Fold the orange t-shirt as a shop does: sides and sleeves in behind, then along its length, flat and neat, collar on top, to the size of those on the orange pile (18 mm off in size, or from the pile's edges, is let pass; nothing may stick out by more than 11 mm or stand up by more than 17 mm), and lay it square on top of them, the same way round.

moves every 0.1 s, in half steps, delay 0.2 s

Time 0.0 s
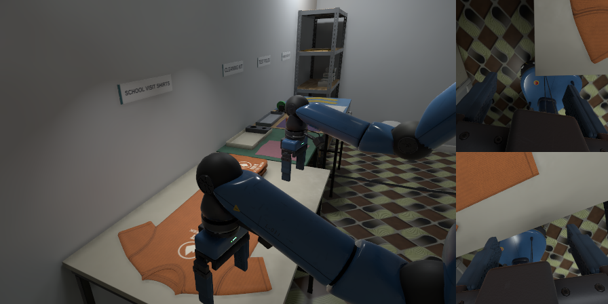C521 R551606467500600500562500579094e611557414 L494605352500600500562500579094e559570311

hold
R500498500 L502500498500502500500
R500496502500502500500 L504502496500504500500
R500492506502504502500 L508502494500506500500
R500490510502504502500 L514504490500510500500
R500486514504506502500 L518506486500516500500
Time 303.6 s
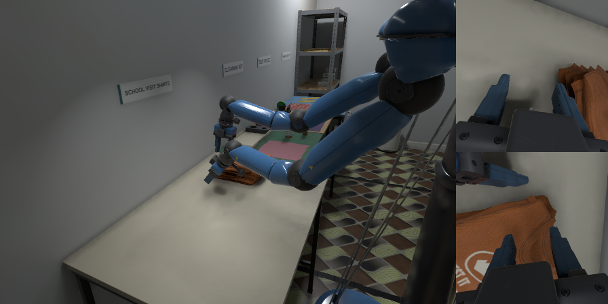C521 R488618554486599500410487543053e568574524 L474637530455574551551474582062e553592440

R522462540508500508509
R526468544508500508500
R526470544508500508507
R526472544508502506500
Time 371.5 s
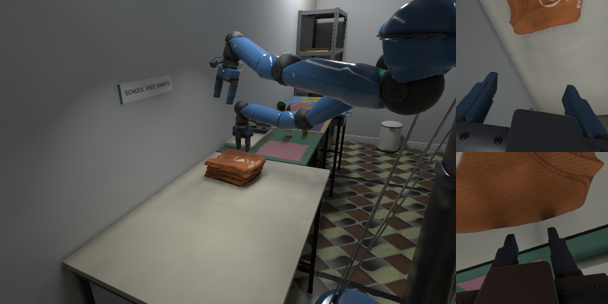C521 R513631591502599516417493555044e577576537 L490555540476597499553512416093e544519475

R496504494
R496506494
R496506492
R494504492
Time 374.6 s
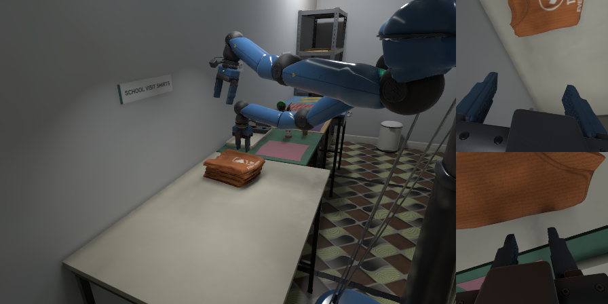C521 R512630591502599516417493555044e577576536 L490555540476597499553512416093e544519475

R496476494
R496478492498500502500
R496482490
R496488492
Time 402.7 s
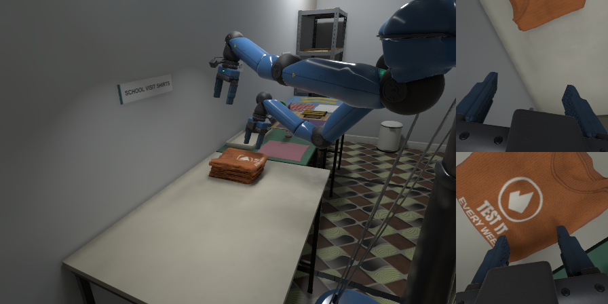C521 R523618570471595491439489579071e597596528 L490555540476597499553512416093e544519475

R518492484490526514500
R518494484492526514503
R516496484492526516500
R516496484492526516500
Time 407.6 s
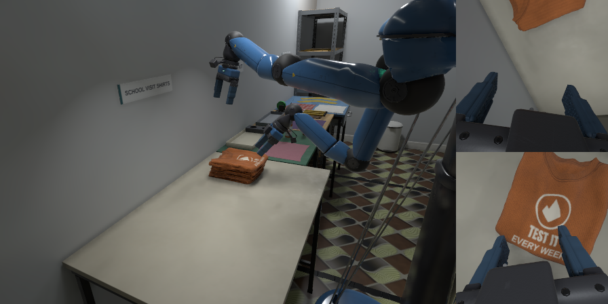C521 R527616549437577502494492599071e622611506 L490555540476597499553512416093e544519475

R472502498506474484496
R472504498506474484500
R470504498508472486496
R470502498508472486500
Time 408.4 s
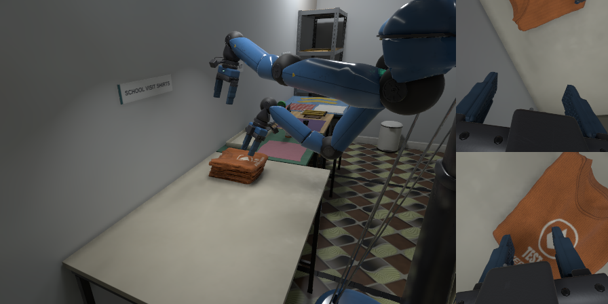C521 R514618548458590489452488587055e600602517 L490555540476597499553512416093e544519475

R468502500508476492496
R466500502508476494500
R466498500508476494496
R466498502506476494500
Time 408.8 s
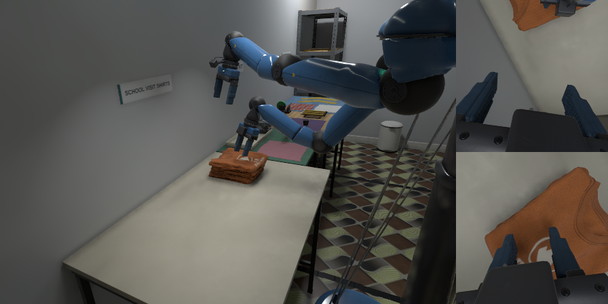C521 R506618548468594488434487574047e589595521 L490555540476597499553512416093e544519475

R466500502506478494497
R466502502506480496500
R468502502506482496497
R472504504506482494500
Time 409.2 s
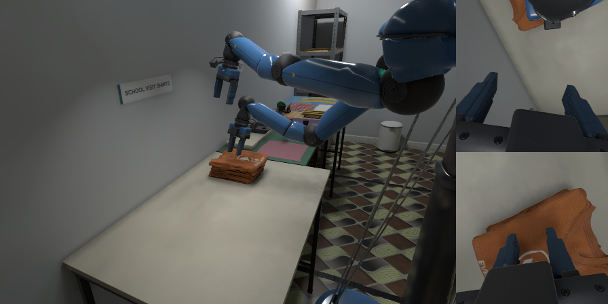C521 R499618548474596487423487562040e583590522 L490555540476597499553512416093e544519475

R474506504504484494500
R476510502504488494500
R480514502506490494496
R484516502506490494500
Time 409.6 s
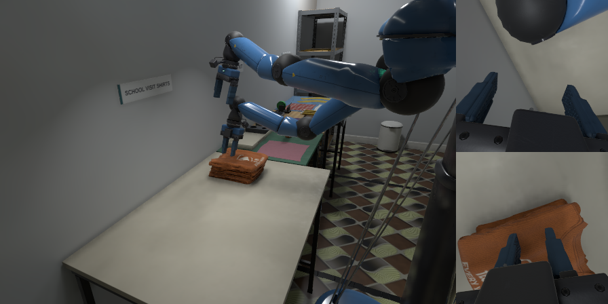C521 R492620549481597487414489550037e574581524 L490555540476597499553512416093e544519475

R488516502504492494500
R494516500504496494500
R496514500504498494500
R496512500502498496500
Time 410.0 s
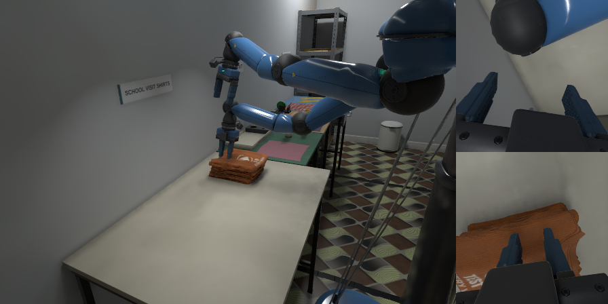C521 R489624550486599490411492545033e570577524 L490555540476597499553512416093e544519475

R496508500502498496500
R498506500
R500504500
hold
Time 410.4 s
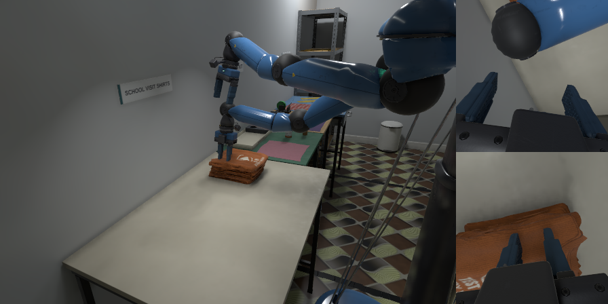C521 R489626550489599491410494544033e569574524 L490555540476597499553512416093e544519475

hold
hold
R500502498
R500506498
R500510500502500498500
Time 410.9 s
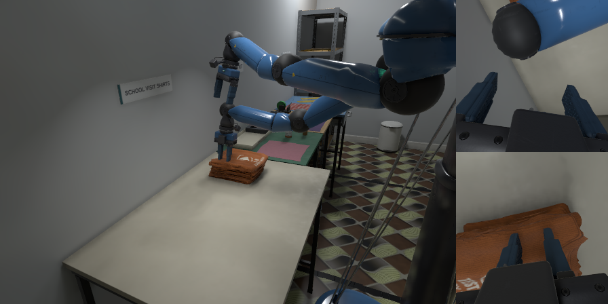C521 R489627550489599491410494544033e568574524 L490555540476597499553512416093e544519475

R500512500
R500512500502500500500
R502514500502500500497
R502512500
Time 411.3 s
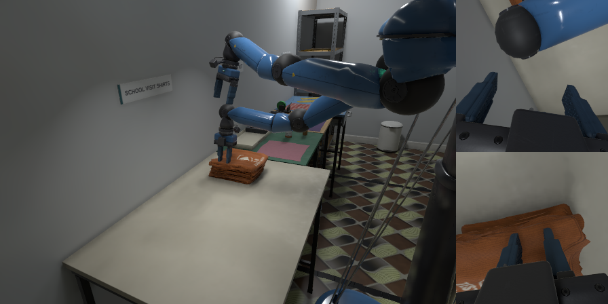C521 R488629550490599492410495544033e568574524 L490555540476597499553512416093e544519475

R500508500
R500504500500500500496
R500500500500500500490
R500500500500500500503
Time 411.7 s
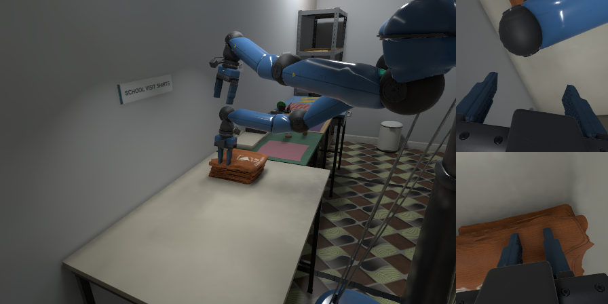C521 R489632550490599493410494544029e568574523 L490555540476597499553512416093e544519475

hold
hold
hold
hold
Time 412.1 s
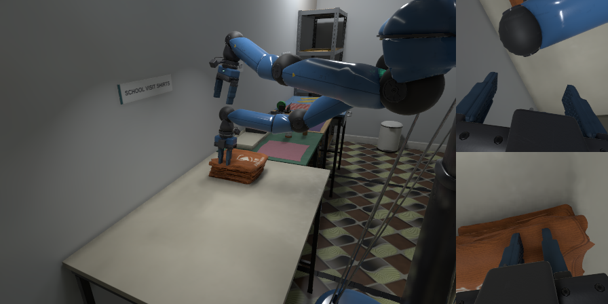C521 R489632550490599493410494544032e568574523 L490555540476597499553512416093e544519475

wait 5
R498500500
R496500502
R494498502
R494498502
R496500502
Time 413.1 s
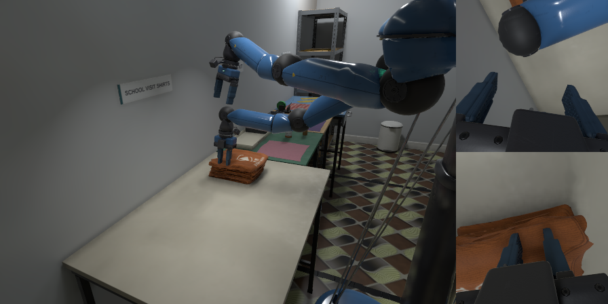C521 R488632550490599493410495544032e568573524 L490555540476597499553512416093e544519475

R496500502
R496500502
R496500502
hold
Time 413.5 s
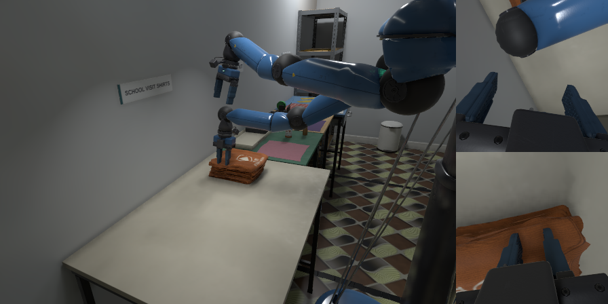C521 R487632550491599493410495544032e567571524 L490555540476597499553512416093e544519475

R498498502
hold
R500500500
hold
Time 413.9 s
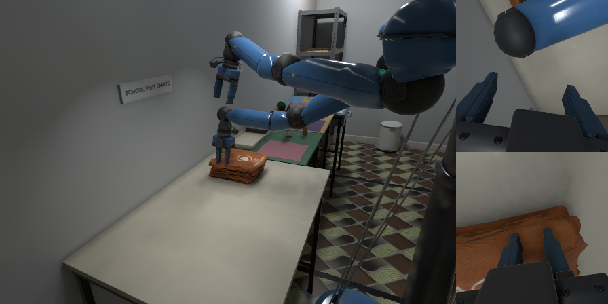C521 R486632551490599493410495544032e566570524 L490555540476597499553512416093e544519475

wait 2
R500498500
R500496500500500502500
R500492502500500504500
R500488502500498506500
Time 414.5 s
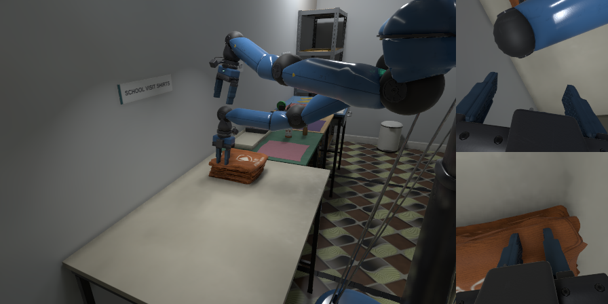C521 R486631551490599493410494544032e566571524 L490555540476597499553512416093e544519475

R496484502500498508500
R496484502500498508497
R494486502500496508500
R488486504500492510494
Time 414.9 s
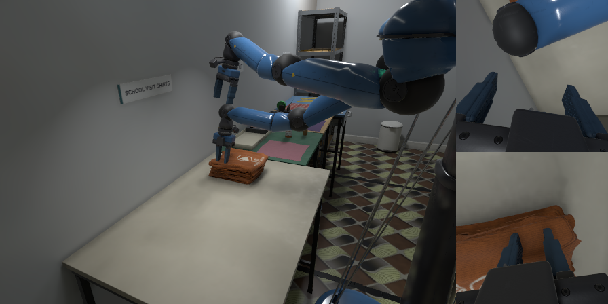C521 R486628551485599493410489542032e568574524 L490555540476597499553512416093e544519475

R482488506502490512500
R478492506504490514487
R474496506504488514500
R470498508506486514494
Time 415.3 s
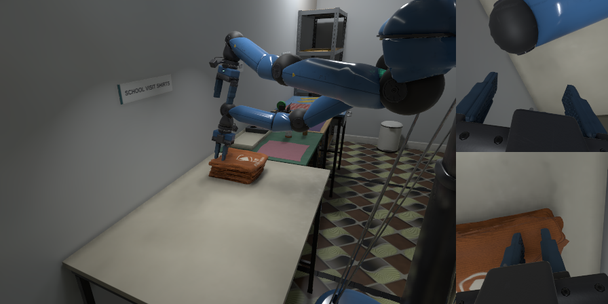C521 R483626552478597493409482537020e569574525 L490555540476597499553512416093e544519475

R466498508508484514500
R466500508508484514495
R466500508510484512500
R466500508512486512500
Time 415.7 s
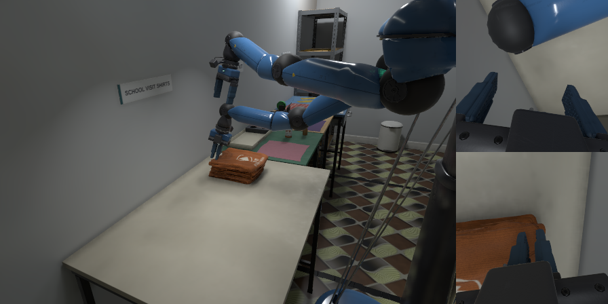C521 R475626554468594494408470524006e567572526 L490555540476597499553512416093e544519475

R466500506512486510500
R472504504510488508494
R478506504508492508500
R484512504508494506500
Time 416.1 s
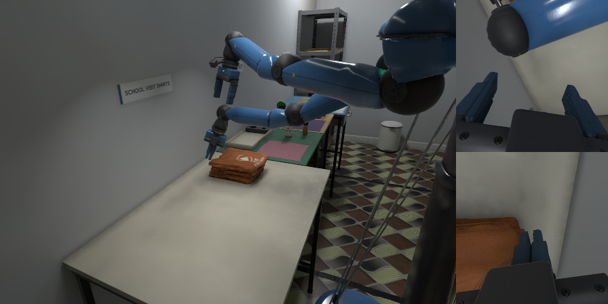C521 R468627556461592498408462512000e564567526 L490555540476597499553512416093e544519475

R488514502508496504500
R494516500
R498518500502500500500
R498516500502500500500
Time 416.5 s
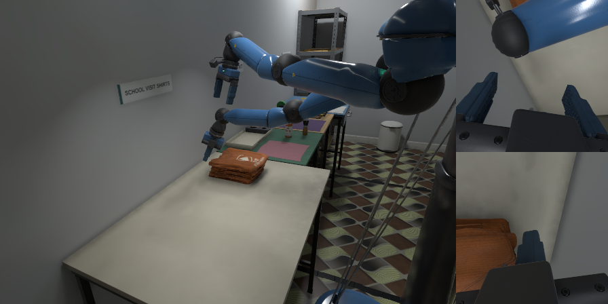C521 R465629556459591501409459507000e563565526 L490555540476597499553512416093e544519475

R500514500502500500500
R502512500502500500500
R502510500
R500506500
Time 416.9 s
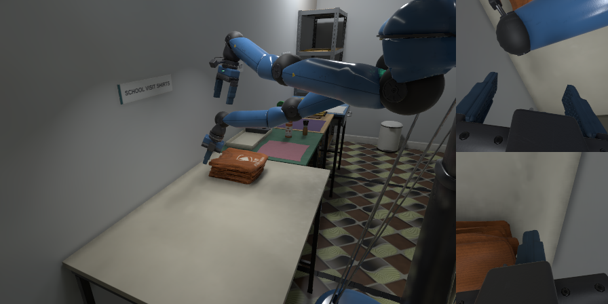C521 R465633556459591502409459506000e562563526 L490555540476597499553512416093e544519475

hold
hold
hold
hold
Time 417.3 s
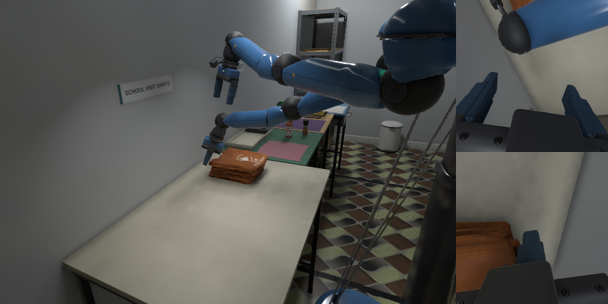C521 R465634556459591503409459506000e561562526 L490555540476597499553512416093e544519475

R502500498
R504500498500500498500
R506500500
R506498500500500498500
R508500500500500496500
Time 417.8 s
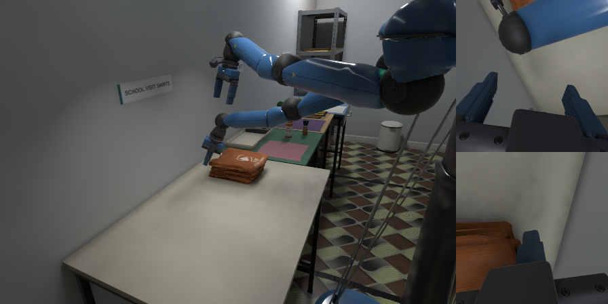C521 R465634556459591503409459506000e562562526 L490555540476597499553512416093e544519475

R506500498
R506500498500500496500
R508500498
R506496500500500498500
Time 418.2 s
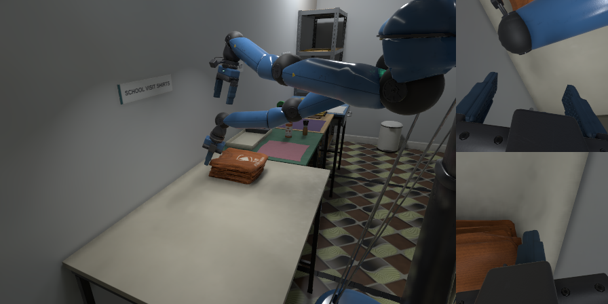C521 R467635556461592503408461506000e562563525 L490555540476597499553512416093e544519475

R508500500500500496500
R504498500
R504500498500500498500
hold
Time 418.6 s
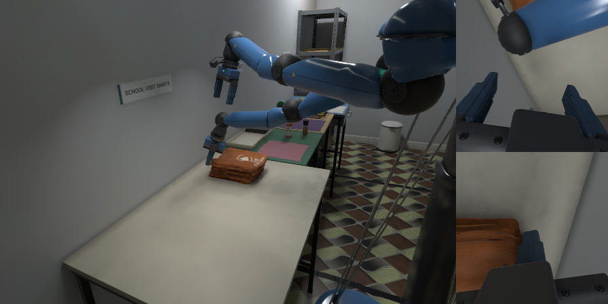C521 R468634556464593503407464506000e562564525 L490555540476597499553512416093e544519475

hold
hold
R498498500
R496498500
R492498500500500502500
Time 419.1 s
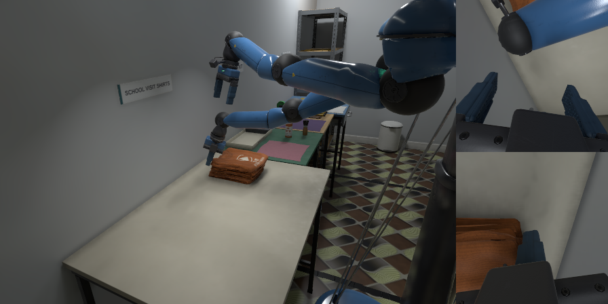C521 R468635556464593503407464506000e562563525 L490555540476597499553512416093e544519475

R490498500500500504500
R490492502500502506500
R492490502498502506500
R494486502
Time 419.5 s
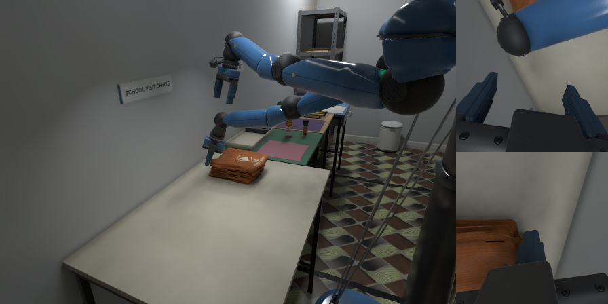C521 R467634556463593503407463506000e561561526 L490555540476597499553512416093e544519475

R494482502498502504500
R498480500
R502484500498502502500
R502486500
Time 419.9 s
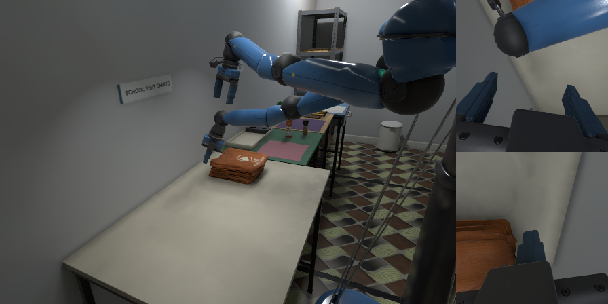C521 R465631556460592502409460508000e561562526 L490555540476597499553512416093e544519475

R502488502
R502490500498500500500
R502494500
hold
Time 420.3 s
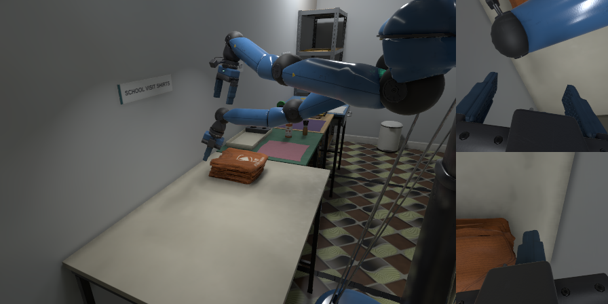C521 R465628557459591501409459509000e563565526 L490555540476597499553512416093e544519475

hold
hold
R504498500498502500500
R508496502496504498510
R516492502492508494507
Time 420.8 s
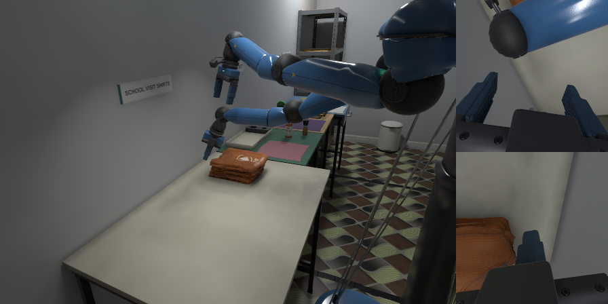C521 R465628557459591501409459509000e563565526 L490555540476597499553512416093e544519475

R524490504490512494510
R530490504486516492500
R534488504484518492517
R538486502482520494500
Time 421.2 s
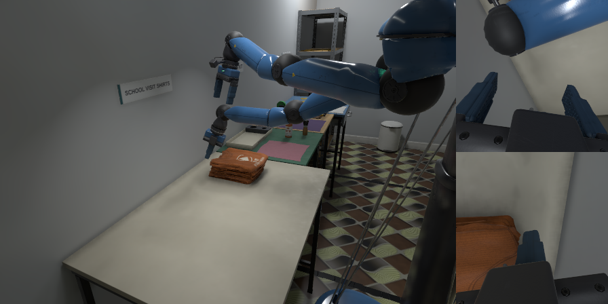C521 R470626557462593498409463519003e565567527 L490555540476597499553512416093e544519475

R542490500482520494508
R542488498484520494500
R542490498484520496506
R540492496486520498500
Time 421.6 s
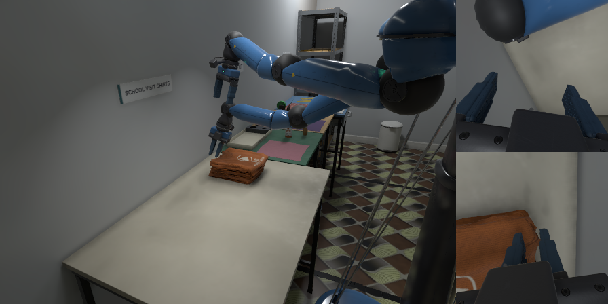C521 R477624558466594491411471535024e569572528 L490555540476597499553512416093e544519475

R536494494488518500505
R532494494492514500500
R528494494492512500500
R520496496494508500500
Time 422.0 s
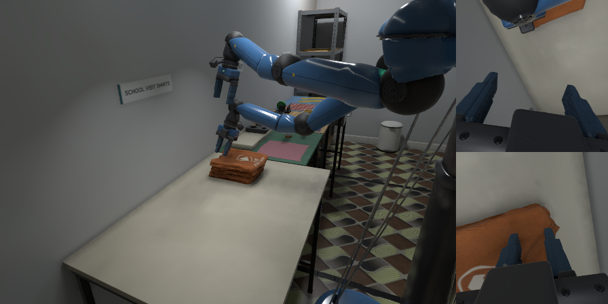C521 R485622557466593487417476550035e575580528 L490555540476597499553512416093e544519475

R512498498496506500500
hold
R502500498
hold
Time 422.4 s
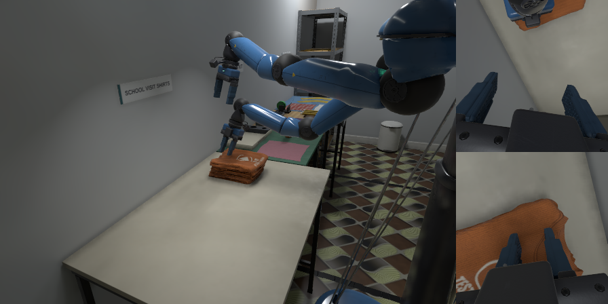C521 R490621556464592485421478557035e579584527 L490555540476597499553512416093e544519475

hold
R502498500500500500503
R504498498500502500504
R510498498498506500500
R516498496496508500504
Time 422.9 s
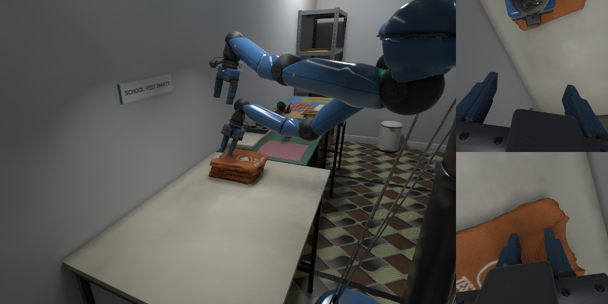C521 R490621556464592485421479557035e579585527 L490555540476597499553512416093e544519475

R520496496494512502500
R524496496494514502504
R528494494492516502500
R532496492492518502504
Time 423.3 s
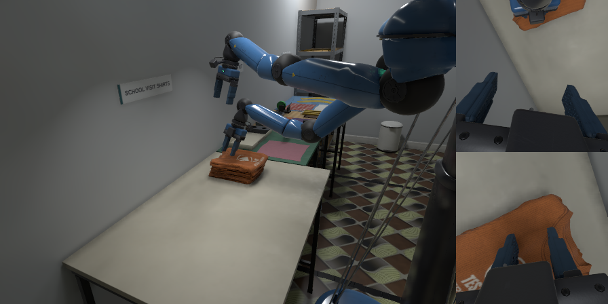C521 R493621556463592485425480563043e582588526 L490555540476597499553512416093e544519475

R532496494492520502500
R532494494490520504505
R532494494490520504500
R532496494492520504504
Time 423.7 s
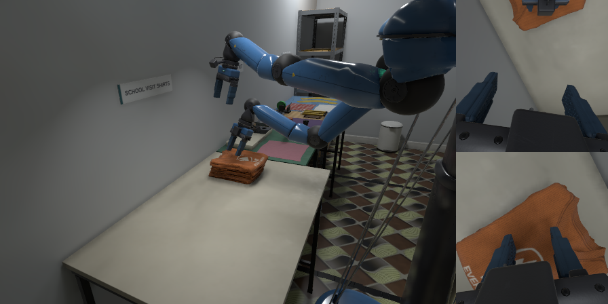C521 R501620554459590485436483575056e590594524 L490555540476597499553512416093e544519475

R530496492492520506500
R530494492492520506504
R532494494492520508500
R532496494490520508504
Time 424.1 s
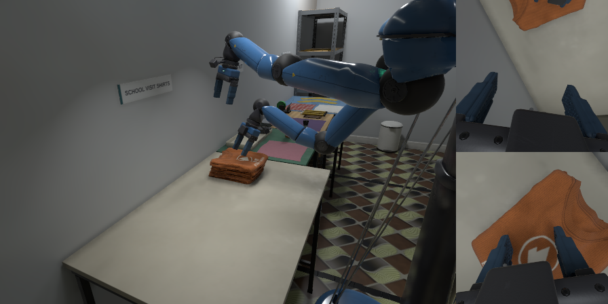C521 R508619553453587486449486585064e598600521 L490555540476597499553512416093e544519475

R532496494490522508500
R532494494492524510504
R532494494492524512500
R532494494492524512504
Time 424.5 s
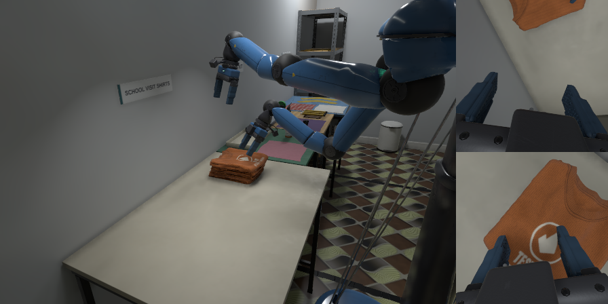C521 R514618552446584488463489592068e604604518 L490555540476597499553512416093e544519475

R532496494494524514500
R532498494494524514504
R532498494494524514500
R532498496496526516503
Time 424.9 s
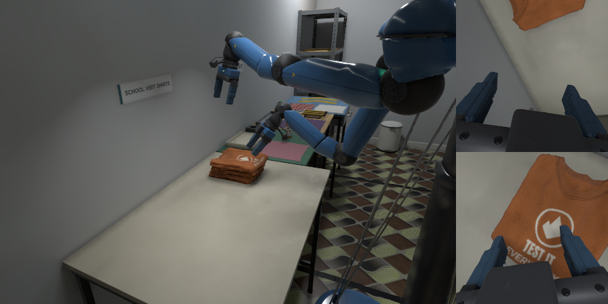C521 R521617551437577495482492598076e615608512 L490555540476597499553512416093e544519475

R532500496498526516500
R532500494498524518503
R532500494498524518500
R532502494498524518503
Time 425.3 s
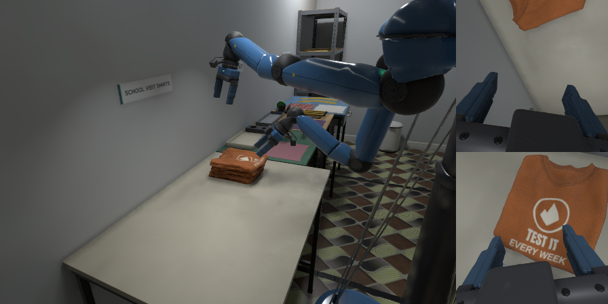C521 R528616550428570505502494600083e626612503 L490555540476597499553512416093e544519475

R530504494500522518500
R530506494502520518500
R530508496502520518500
R530510496502520518504
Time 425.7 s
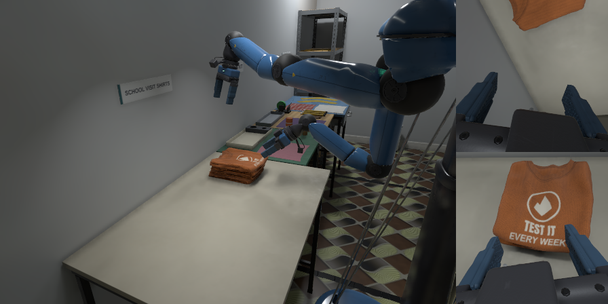C521 R535617549422559518520497598089e640613493 L490555540476597499553512416093e544519475

R530508496504520518500
R526508496504518516500
R520508496504514512500
R516506498504510510500
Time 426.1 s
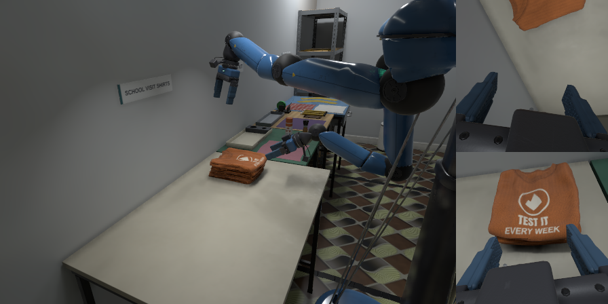C521 R542619548418548531535499594093e652611484 L490555540476597499553512416093e544519475

R510504500502506506500
R506504498500504504500
hold
R502500500
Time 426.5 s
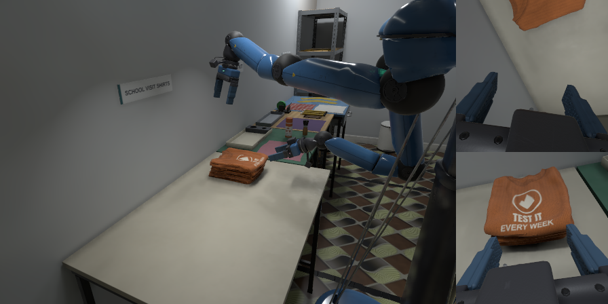C521 R545620547418541539543500590093e659609480 L490554540476597499553512416093e544519475

hold
hold
R504496498
R510492494500500498500
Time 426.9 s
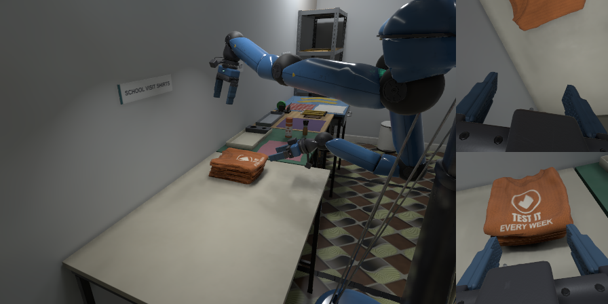C521 R546620547417540540544500590093e660609480 L490555540476597499553512416093e544519475

R518486490
R522480488498500498500
R526476488498500496500
R528474486498500496500
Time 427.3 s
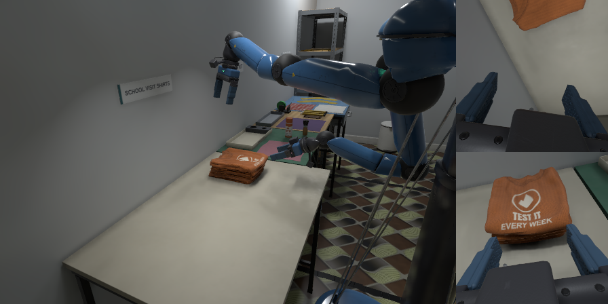C521 R548619546418541540544500590093e661608479 L490555540476597499553512416093e544519475

R528470486498500496500
R528468486498500496500
R524470488498500496500
R518474490
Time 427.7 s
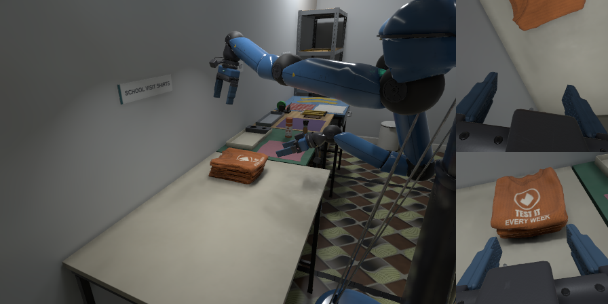C521 R554612543419544539543500590093e665606475 L490555540476597499553512416093e544519475

R514480494500500498500
R510488496
R504494498
hold
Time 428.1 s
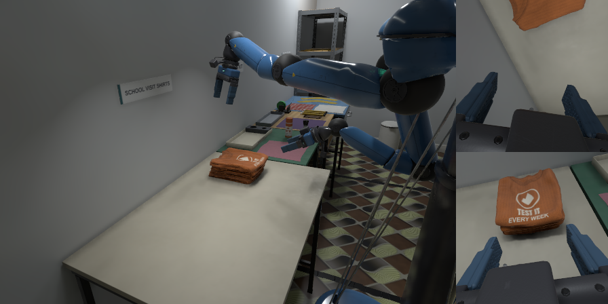C521 R558607541420546539544500590093e666605474 L490555540476597499553512416093e544519475

hold
hold
hold
hold
